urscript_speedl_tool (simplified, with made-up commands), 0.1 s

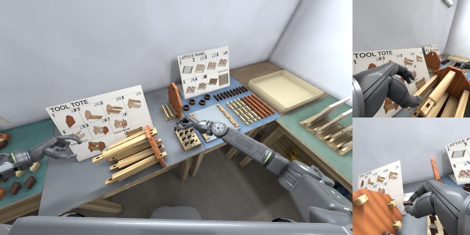R 5 523 365, -87 46 -19, -28 -14 95, 0, tips 13 32 104, 13 48 105, 6 37 56, -8 35 50, -18 32 45. L -376 445 212, 74 66 12, 3 15 -99, 39, tips 13 -13 104, 20 -65 106, 5 -65 105, -8 -34 55, -18 -33 50. Base. Camera 671, 0 78 63, 100 0 0

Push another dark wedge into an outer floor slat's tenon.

right: speedl(in_tool([-0.037, -0.016, 0.211, -0.13, -0.06, -0.27]), a=5)
right: rq_move(254)
right: set_thumb([0.000, 0.000, 0.000])
right: set_index([0.000, 0.000, 0.000])
right: set_middle([0.000, 0.000, 0.000])
right: set_ring([0.000, 0.000, 0.000])
right: set_little([0.000, 0.000, 0.000])
left: speedl(in_tool([0.000, 0.000, 0.000, 0.00, 0.00, 0.00]), a=5)
left: rq_move(132)
left: set_thumb([0.000, 0.000, 0.000])
left: set_index([0.000, 0.000, 0.000])
left: set_middle([0.000, 0.000, 0.000])
left: set_ring([0.000, 0.000, 0.000])
left: set_little([0.000, 0.000, 0.000])
set_base([0.000, 0.000, 0.00])
